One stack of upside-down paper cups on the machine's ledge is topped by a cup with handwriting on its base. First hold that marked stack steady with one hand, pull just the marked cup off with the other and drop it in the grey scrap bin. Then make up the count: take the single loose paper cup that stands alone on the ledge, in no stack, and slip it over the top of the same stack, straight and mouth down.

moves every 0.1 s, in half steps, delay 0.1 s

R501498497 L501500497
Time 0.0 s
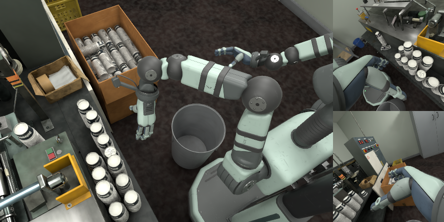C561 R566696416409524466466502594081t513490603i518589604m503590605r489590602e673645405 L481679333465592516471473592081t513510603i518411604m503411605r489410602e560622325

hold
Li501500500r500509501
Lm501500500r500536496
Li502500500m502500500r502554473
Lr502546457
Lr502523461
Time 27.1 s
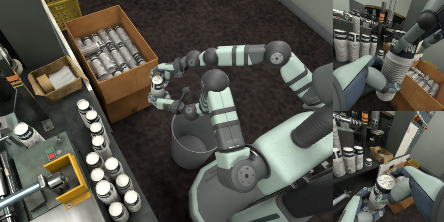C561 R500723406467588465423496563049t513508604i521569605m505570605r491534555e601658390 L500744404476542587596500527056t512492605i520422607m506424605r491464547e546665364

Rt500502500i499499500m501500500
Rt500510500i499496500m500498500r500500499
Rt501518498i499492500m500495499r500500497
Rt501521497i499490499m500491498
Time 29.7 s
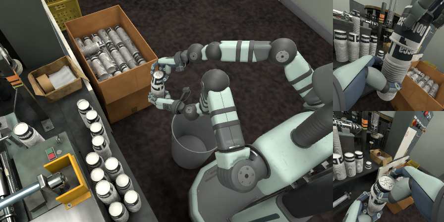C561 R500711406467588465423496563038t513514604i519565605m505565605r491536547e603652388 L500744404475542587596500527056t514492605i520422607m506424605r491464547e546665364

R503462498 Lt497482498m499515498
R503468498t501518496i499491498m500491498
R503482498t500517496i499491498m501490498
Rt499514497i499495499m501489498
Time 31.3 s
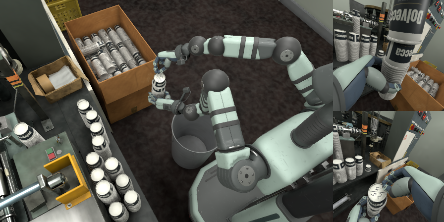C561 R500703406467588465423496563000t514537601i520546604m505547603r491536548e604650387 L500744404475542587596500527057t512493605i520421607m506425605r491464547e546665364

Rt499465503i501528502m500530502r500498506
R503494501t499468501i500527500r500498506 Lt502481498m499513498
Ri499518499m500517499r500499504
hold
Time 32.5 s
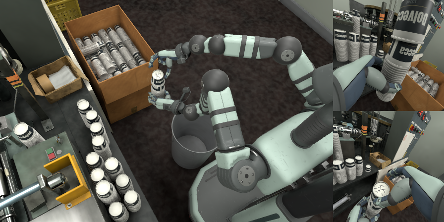C561 R500702406467588465423496563068t512500604i520579605m505580605r492534555e604649387 L500744404475542587596500527057t513493605i520421607m505425605r491464547e546665364

hold
R502510496
R504520495
R505524497
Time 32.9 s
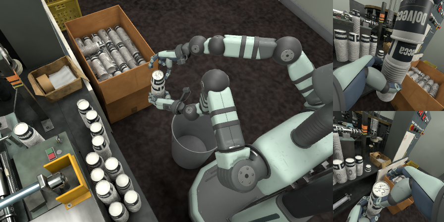C561 R500704405467588465423496563068t512500604i520579605m505580605r492534555e604650387 L500744404476542587596500527057t513493605i520421607m505425605r491464547e546665364

R503524498
R502524499
R502524499
R502524499
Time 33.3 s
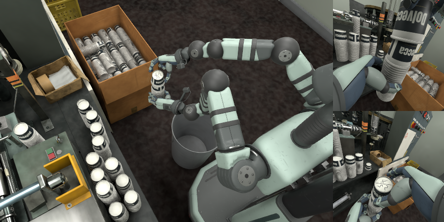C561 R500710405467588465423496563068t512500604i520579605m505580605r492534555e603652388 L500744404476542587596500527057t513493605i520421607m505425605r491464547e546665364

R502522499
R502514499
hold
R503498498
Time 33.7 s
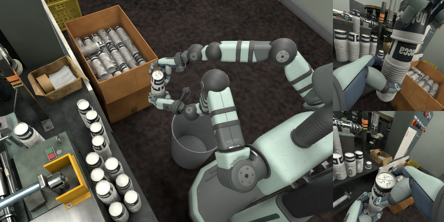C561 R500713405467588465423496563068t512500604i520579605m505580605r492534555e603653389 L500744404476542587596500527057t513493605i520421607m505425605r491464547e546665364

hold
Rt500504500i500499500m500498500
Rt500507500i500495500m500495500
Rm500495500
Rt500507500i500495500m500495500
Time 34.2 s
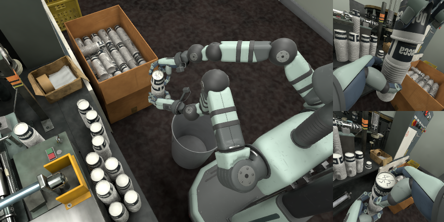C561 R500713405467588465423496563061t512504604i520577605m505577605r492534555e603653389 L500744404476542587596500527057t513493605i520421607m505425605r491464547e546665364

Rt500506500i500495500m500495500
Rt500506500i500495500m500495500
Rt500505500i500495500m500495500
Rt500500501i500499500m500501500
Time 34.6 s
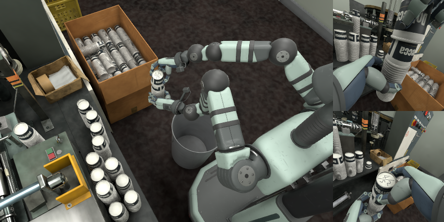C561 R500713405467588465423496563051t512508605i520571605m505572605r492534555e603653389 L500744404476542587596500527057t513493605i520421607m505425605r491464547e546665364

Rt500507500i500498500m500498500
Rt501514499i499495500m500495500r500500498
Rt501519497i499492500m500491499
Rr500500497
Rt501517497i499490499m500490498
Rm500490498r500500498 Lt500481498i499505501m501513498
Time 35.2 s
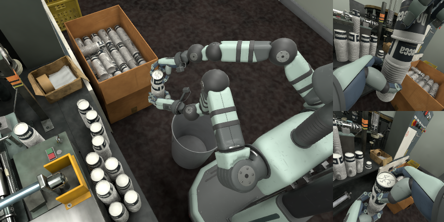C561 R500713405467588465423496563045t513513604i520569605m505570605r492534552e603653389 L500744404476542587596500527057t513493605i520421607m505425605r491464547e546665364

Rr500500498
Rr500500498
R502492499
R502484499m500493499r500500498
R503480498t501517497i500491499m500491498r500501498
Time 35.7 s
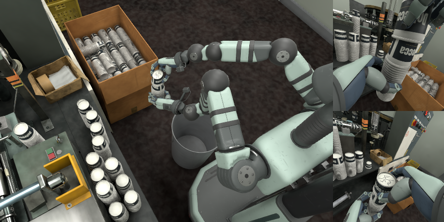C561 R500712405467588465423496563041t512514604i519568605m505568605r492534550e603652388 L500744404476542587596500527057t513493605i519421607m506425605r491464547e546665364

R503480498
R503476498
R503470498i499491499r500501499
R503468498
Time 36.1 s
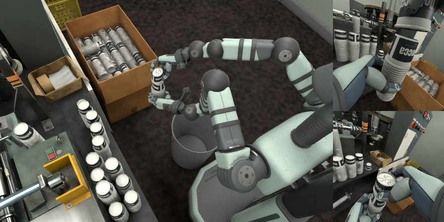C561 R500706405467588465423496563039t512515604i520566605m505567605r492535548e604650387 L500744404476542587596500527057t512493605i519421607m506425605r491464547e546665364

R503472498
R503482498
Rt502516497r500501499
hold
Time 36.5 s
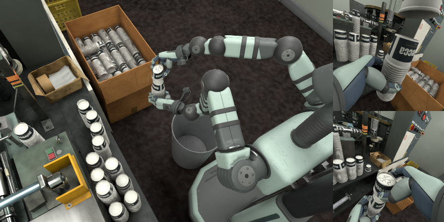C561 R501703405467588465423496563038t512516604i520566605m505566605r491536548e605649387 L500744404476542587596500527057t512493605i519421607m506425605r491464547e546665364

hold
L501506483500492500500
L500514467500482500500
L499520455500474500500
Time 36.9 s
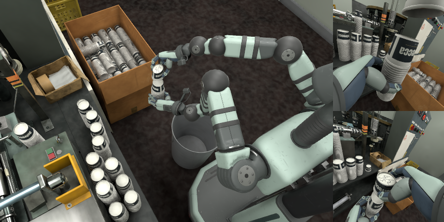C561 R501703405467588465423496563037t513516604i520566605m505566605r491536547e605649387 L500746399468542585594500535057t512493605i519421607m506425605r491464547e547667365

L496524446500468500500
L497530440498466501500e511538514
L496532436498464501500e526536514
L495530437500464500500e521532510
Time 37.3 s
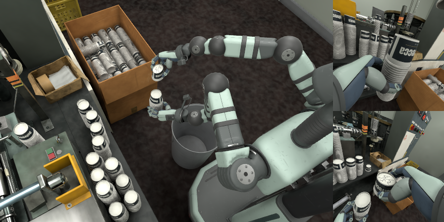C561 R500703405467588465423496563037t513516604i520566605m505566605r491536547e604649387 L498752387450543575583501555057t512493605i519421607m506425605r491464547e550675368

L494528439500462500500
L491524442499462498500
L487522444497462499500
L485518450498462501500e499518503
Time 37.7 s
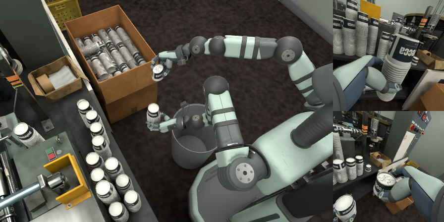C561 R501703405467588465423496563037t513516604i520566605m505566605r491536547e605649387 L495758374431544557564501576057t512493605i519421607m506425605r491464547e549681368

L484516453500464500500e501514502
L482512457500464500500
R502498499 L478510459499462498500
L478508462500462500500
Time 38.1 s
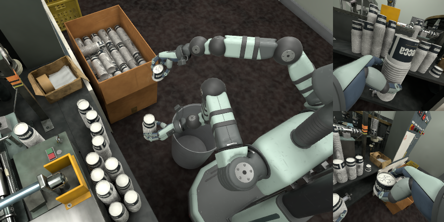C561 R501703405467588465423496563037t513516604i520566605m505566605r491536547e605649387 L490761364418544536541502591057t512493605i519421607m506425605r491464547e547683368

L476506463500464500500e482512498
L474504464500464500500e486504497
L474502467502464499500e481508496
L473502470500464500500t500480498i500504500
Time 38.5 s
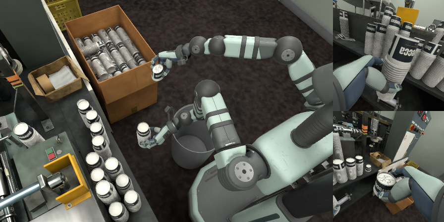C561 R501703405467588465423496563037t513516604i520566605m505566605r491536547e604649387 L484763356411544512514501599057t512493605i519421607m506425605r491464547e542685367

L472498471500462500500
L470500469500462500500
L472498471500464500500e486522497
Re497506502 L470498472502464499500e488522496
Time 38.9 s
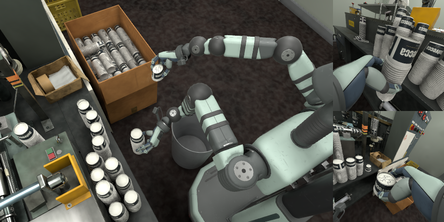C561 R500703405467588465423496563037t513516604i520566605m505566605r491536547e604649387 L477763347412544483482502598057t511494605i520422607m506426605r491464547e537688366

L470498472502464499500
L469500470500466500500
L470500472500468500500e488538493
L468498473500472500500
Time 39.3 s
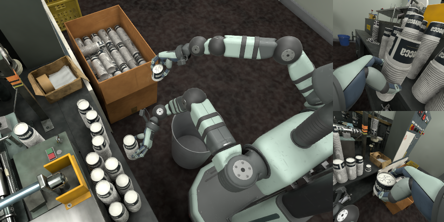C561 R500703405467588465423496563037t513516604i520566605m505566605r491536547e604649387 L470763341419545461458502591057t511494605i520422607m506426605r491464547e532695364

Rt500515497i500492499m499493499 L465498472500480500500t503479498i500502500m499512498
L460500471500488500500
L457500473
L462500475
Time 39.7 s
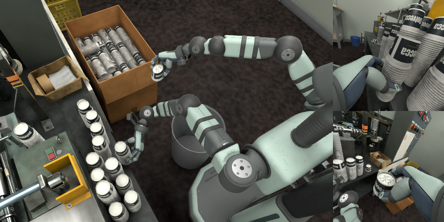C561 R500703405467588465423496563037t512517604i520566605m505566605r491536547e604649387 L462764335423545455450502587057t512494605i520422607m505426605r491464547e527701361

L467500479
L481504486
L493508493
L499506498
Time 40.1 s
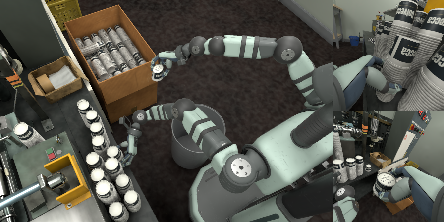C561 R500703405467588465423496563037t511517604i520566605m505566605r491536547e604649387 L456765332423544455451502587057t513494605i520422607m505426605r491464547e525703359

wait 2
Rt502515497 L503500498
hold
Lt500484499m500508499
Lt500495500i500501500m500503500
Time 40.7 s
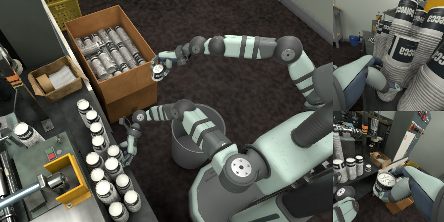C561 R500703405467588465423496563037t512517604i520566605m505566605r491536547e604649387 L456765332422544455451502587058t513494605i520422607m506426605r491464547e525704359

Lt500501500i500499500m500499500
hold
Li500498500m500499500
Lt499500500m500499500
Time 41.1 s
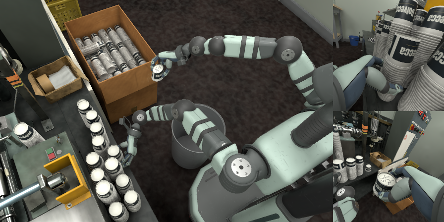C561 R500703405467588465423496563037t512517604i520566605m505566605r491536547e604649387 L456766332423545455451502587063t513497605i520421607m506424605r491464547e525704359

Lt500502500i500499500m500497500
hold
Lm500498500
Li500499500
L504498499t499504500i500495499m500497500r500501504
Rt503515497 L520496509i500493498r500503505
L537496517r500502506
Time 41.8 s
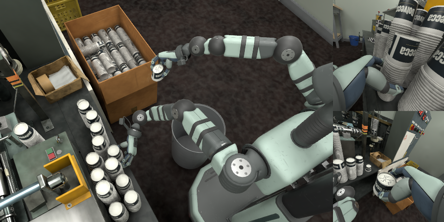C561 R500703405467588465423496563037t512517604i520566605m505566605r491536547e604649387 L458766333423545455451502587070t513501605i520417606m506420605r492465550e525703359

L546496523r500501505
L547496524
L550498529505500497500i499500500r500500502
L549498535509502492500i500501500r500500501
